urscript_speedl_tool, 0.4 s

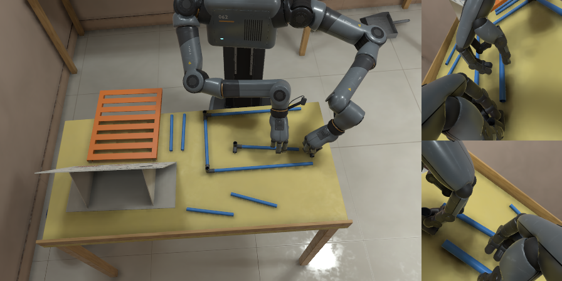R 199 1231 691, 1 100 1, -9 1 -100, 29, tips 17 24 124, 26 70 125, 6 69 125, -13 40 67. L 321 1235 675, 3 100 2, 94 -3 34, 8, tips 17 -34 124, 25 -58 124, 6 -58 125, -14 -43 56. Base. Camera 2051, -5 86 50, 100 6 0

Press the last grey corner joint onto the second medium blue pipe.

speedl(in_tool([0.000, 0.002, 0.058, 0.00, 0.00, -0.02]), a=5) # right
rq_move(179) # right
set_thumb([0.000, 0.000, 0.000]) # right
set_index([0.000, 0.000, 0.000]) # right
set_middle([0.000, 0.000, 0.000]) # right
set_ring([0.000, 0.000, 0.000]) # right
speedl(in_tool([0.000, 0.000, 0.000, 0.00, 0.00, 0.00]), a=5) # left
rq_move(255) # left
set_thumb([0.000, -0.003, -0.003]) # left
set_index([0.000, 0.002, 0.000]) # left
set_middle([0.000, 0.002, -0.003]) # left
set_ring([0.000, 0.000, 0.000]) # left
set_base([0.000, 0.000, 0.000])
